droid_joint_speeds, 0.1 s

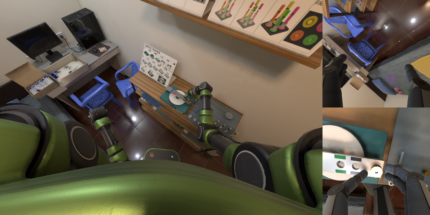R joints 6 20 68 37 -80 100, 605 -215 122, -1 -4 -100, -34 -94 4, 37, tips 0 -28 145, 12 27 146, -12 26 147. L joints 35 -18 124 -26 -106 -32, 327 461 215, 42 39 -82, -90 5 -44, 126, tips 0 75 145, 12 -74 147, -12 -74 147. Torso joints 816. Base. Camera 95 5 981, 44 4 -90, 8 -100 0

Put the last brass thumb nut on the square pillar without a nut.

[0.00, -0.02, 0.12, -0.01, -0.08, 0.06, 0.69, 0.000, 0.000, 0.000, 0.000, 0.000, 0.000, 0.000, 0.000, 0.000, 0.00, 0.00, 0.00, 0.00, 0.00, 0.00, 0.00, 0.000, 0.000, 0.000, 0.000, 0.000, 0.000, 0.000, 0.000, 0.000, 0.000, 0.000, 0.000, 0.00]
